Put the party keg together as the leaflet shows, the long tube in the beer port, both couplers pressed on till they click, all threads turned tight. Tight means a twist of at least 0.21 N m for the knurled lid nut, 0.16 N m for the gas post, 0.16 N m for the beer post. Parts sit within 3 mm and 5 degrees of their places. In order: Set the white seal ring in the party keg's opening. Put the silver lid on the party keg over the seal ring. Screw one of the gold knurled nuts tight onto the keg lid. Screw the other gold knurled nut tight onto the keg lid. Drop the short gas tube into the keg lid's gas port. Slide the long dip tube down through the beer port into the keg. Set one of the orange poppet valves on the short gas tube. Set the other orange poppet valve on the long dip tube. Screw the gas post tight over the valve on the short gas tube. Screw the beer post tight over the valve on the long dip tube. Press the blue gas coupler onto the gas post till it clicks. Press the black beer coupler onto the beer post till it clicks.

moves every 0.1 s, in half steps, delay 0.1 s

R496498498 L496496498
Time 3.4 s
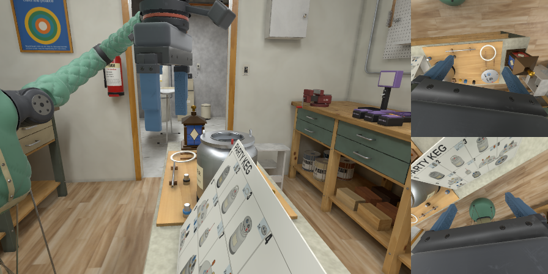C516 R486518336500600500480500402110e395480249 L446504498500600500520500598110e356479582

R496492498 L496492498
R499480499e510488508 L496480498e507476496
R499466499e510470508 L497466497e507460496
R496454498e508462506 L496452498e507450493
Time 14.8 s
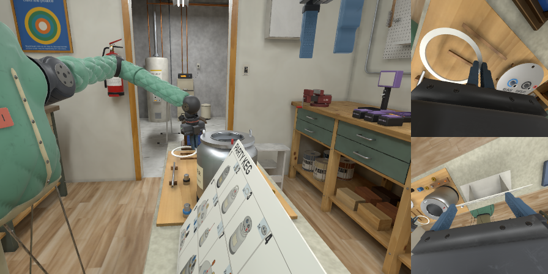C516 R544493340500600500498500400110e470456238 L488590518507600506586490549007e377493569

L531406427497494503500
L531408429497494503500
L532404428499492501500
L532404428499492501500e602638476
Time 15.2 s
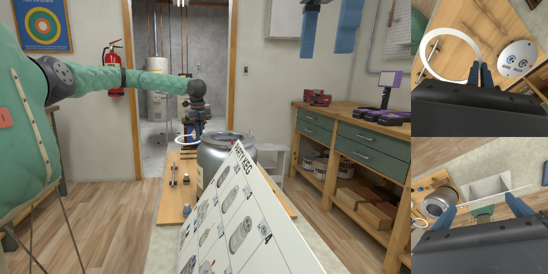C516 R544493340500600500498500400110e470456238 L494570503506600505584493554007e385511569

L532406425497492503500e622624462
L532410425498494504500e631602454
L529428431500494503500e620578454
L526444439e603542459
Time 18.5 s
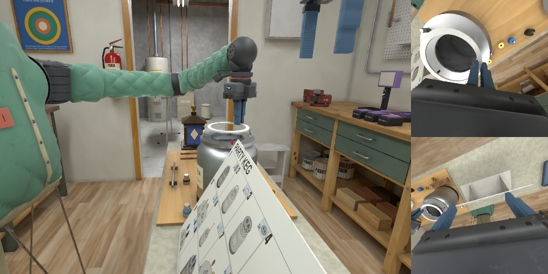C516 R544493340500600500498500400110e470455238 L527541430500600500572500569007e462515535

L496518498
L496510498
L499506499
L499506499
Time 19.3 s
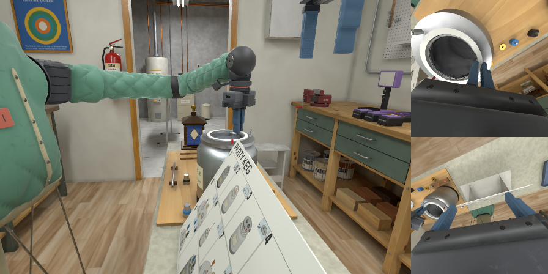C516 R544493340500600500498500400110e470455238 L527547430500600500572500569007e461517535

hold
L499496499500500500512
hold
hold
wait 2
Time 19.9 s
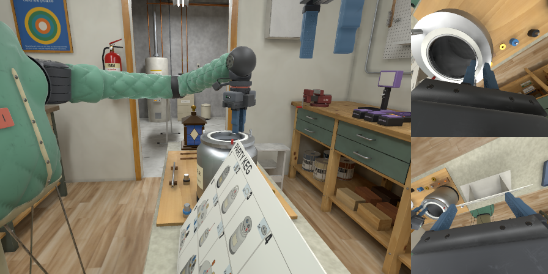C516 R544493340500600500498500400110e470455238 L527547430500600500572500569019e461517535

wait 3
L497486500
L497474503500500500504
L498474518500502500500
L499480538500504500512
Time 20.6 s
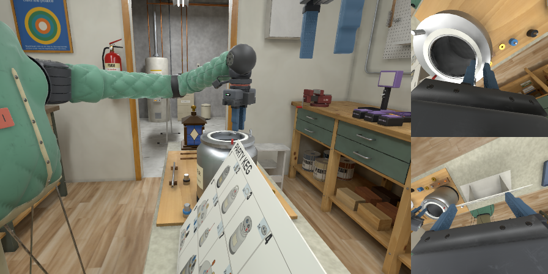C516 R544493340500600500498500400110e470455238 L527545430500600500572500569019e461516535

L499486565500506500500
L500494589500508500508e450496537
L499508603500508500500e440498544
L500518610501508499511e434504543
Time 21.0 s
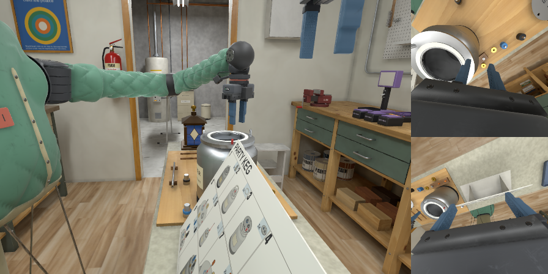C516 R544493340500600500498500400110e470455238 L527542444500600500575500566039e452515543

L501532609501510499500e436510539
L503538605500512500510
L500552605500512500500
L500552602500510500509
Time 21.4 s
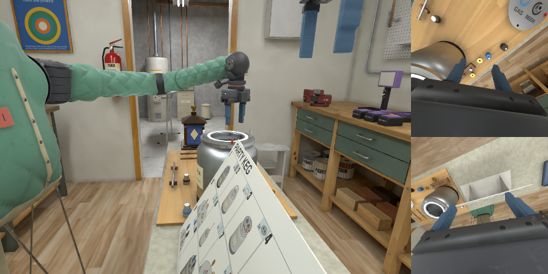C516 R544494340500600500498500400110e470455238 L528550468500600499580500560060e436516553

L501556596501508499500
L501556596501510499510
L501556596500510500500
L499556595500510500509
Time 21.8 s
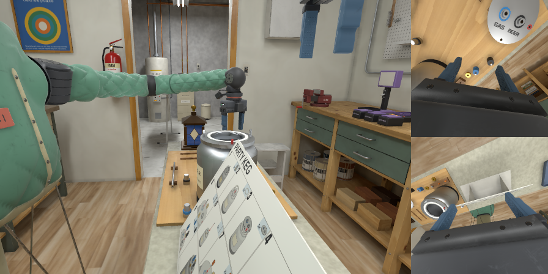C516 R544493340500600500498500400110e470455238 L530563491500600499584500554079e422518559

L499556595501510499500e471500510
L500554592501508499506
L500546581501508499500
L501540569501508499500
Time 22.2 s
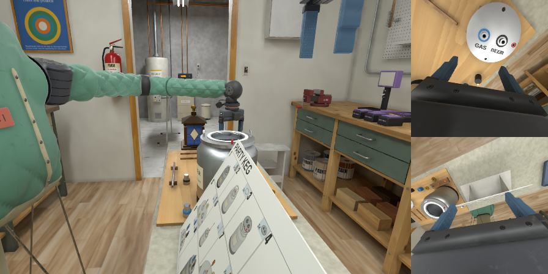C516 R544493340500600500498500400110e470455238 L530576513500600499588500547094e413517563

L502536547
L500534527500502500500
L499528511
L497518503501500499503
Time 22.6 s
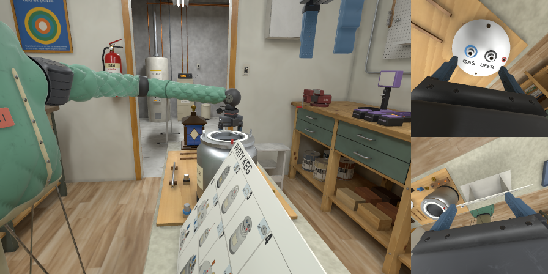C516 R544493340500600500498500400110e470456238 L531586524500600499590500544094e410519564

hold
L497498497
hold
hold
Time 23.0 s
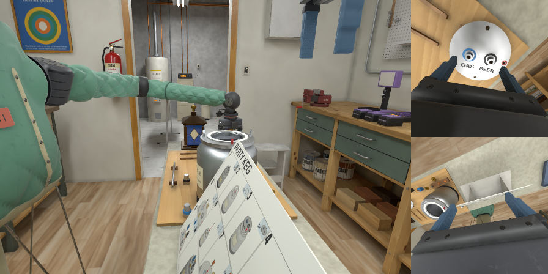C516 R544493340500600500498500400110e470455238 L531588525501600500590499544097e410519564

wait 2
L499508499
L500522497
L501534499
L500540500
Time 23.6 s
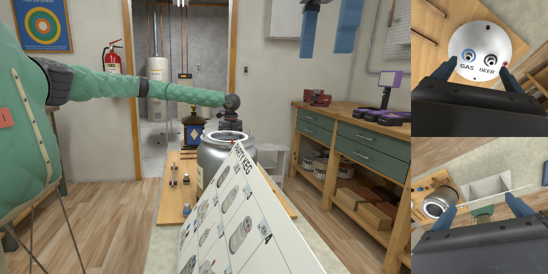C516 R544493340500600500498500400110e470456238 L531591525501600500590500544097e410520563

L499530499
L499516499
L499506499500500500500
hold
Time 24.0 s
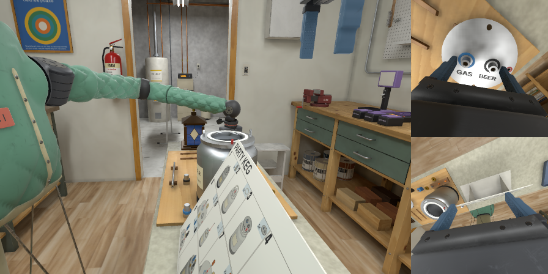C516 R544493340500600500498500400110e470455238 L532599525500600500590500544097e411522563

hold
L499496499500500500460
L499496499500500500460
L499496499500500500460
L499496499500500500460
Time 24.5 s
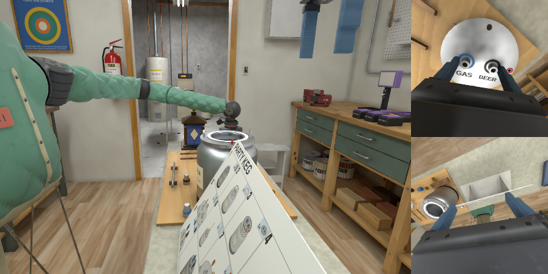C516 R544493340500600500498500400110e470455238 L532599525500600500590500544079e412522563

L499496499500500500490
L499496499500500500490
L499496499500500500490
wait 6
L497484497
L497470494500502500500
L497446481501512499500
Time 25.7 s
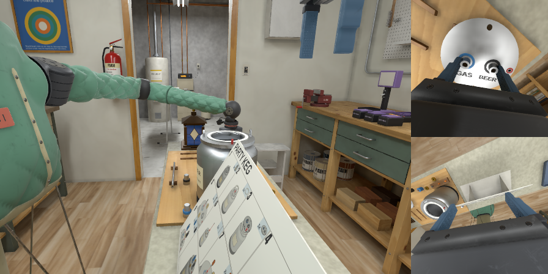C516 R544493340500600500498500400110e470456238 L531599525500600500590500543079e411522563

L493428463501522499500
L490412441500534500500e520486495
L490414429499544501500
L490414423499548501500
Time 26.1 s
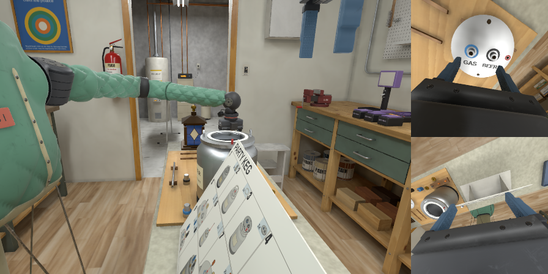C516 R544493340500600500498500400110e470455238 L530585517501600500596499528080e412519563

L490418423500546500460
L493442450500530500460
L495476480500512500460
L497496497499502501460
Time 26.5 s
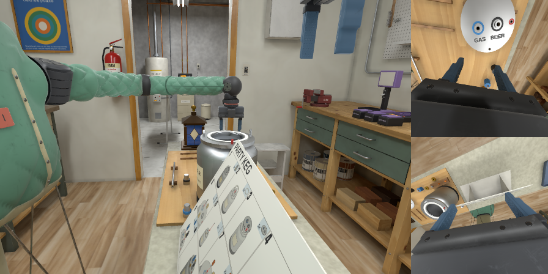C516 R544494340500600500498500400110e470455238 L528569503501600500600499498060e415517562

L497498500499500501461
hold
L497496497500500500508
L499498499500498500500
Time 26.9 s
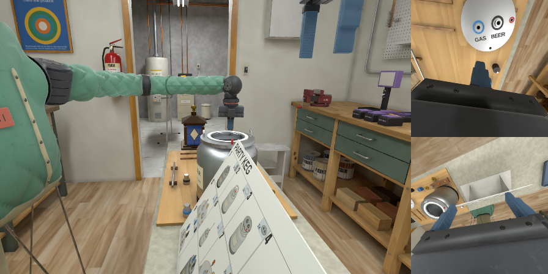C516 R544493340500600500498500400110e470455238 L528569503500600499600500496000e415517562

L498500504500496500519
L499506514500492500500
L500514521501486499522
L501520528501482499500
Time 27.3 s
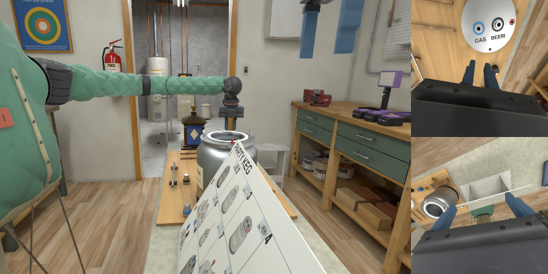C516 R544493340500600500498500400110e470455238 L529570505500600499600500500021e415517562

L502522536500478500524
L502526538500476500500
L502526541501474499519
L501524540503476500500
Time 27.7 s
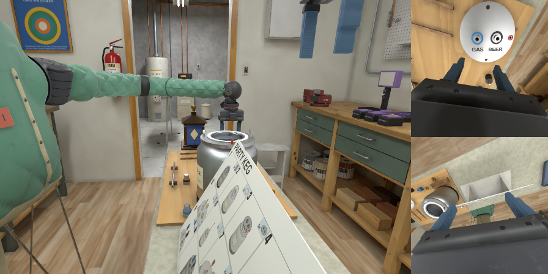C516 R544493340500600500498500400110e470455238 L530576512500600499599500516066e413518563

L501522534501478501511
L502520526500482500500
L500516521501486499500
L499516514501490499500
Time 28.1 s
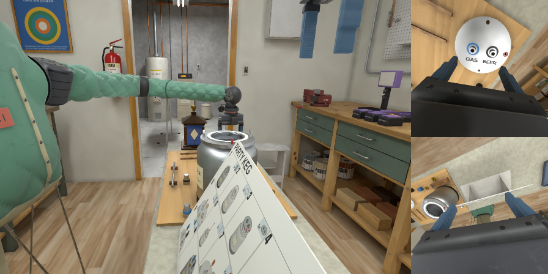C516 R544493340500600500498500400110e470455238 L531582520500600500595500532094e411519563

L498520507500494500500
L500520503
L500516500500500500503
L499510499
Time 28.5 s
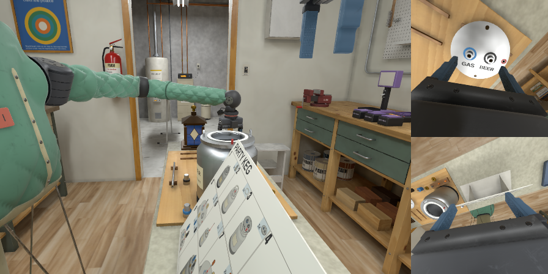C516 R544493340500600500498500400110e470455238 L531587523500600500593500537094e411520563

hold
hold
hold
hold
L499508499
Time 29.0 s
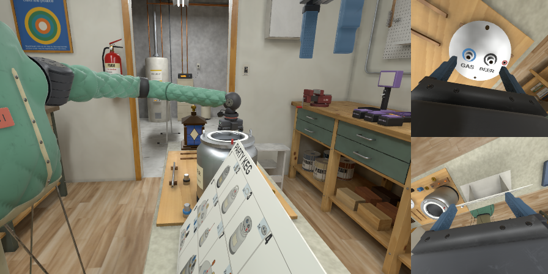C516 R544493340500600500498500400110e470455238 L531589523500600500593500537097e411520563

L499520499
L499532499
L499538499
L496528498
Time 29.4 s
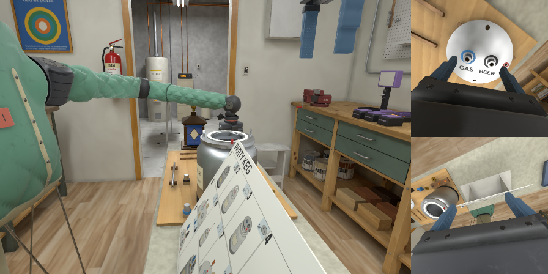C516 R544493340500600500498500400110e470455238 L531594523500600500593500537097e411522563

L497516497
L499506499
hold
hold
